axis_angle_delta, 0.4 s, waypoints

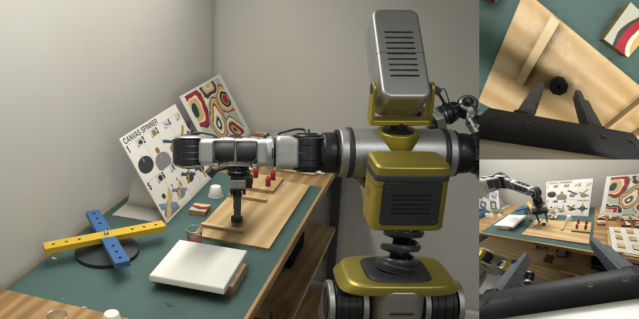R 465 -139 275, 0 94 -34, 99 4 11, 110. L 330 391 52, 0 0 -100, 100 2 0, 54. Base. Camera -1421 424 877, 94 -2 -35, -2 -100 1

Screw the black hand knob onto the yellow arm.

right position: 0.0 0.0 0.0
left position: -0.2 0.1 -2.6; rotation: 0.01 -0.44 -0.90 0.5
base: 0.0 0.0 0.0
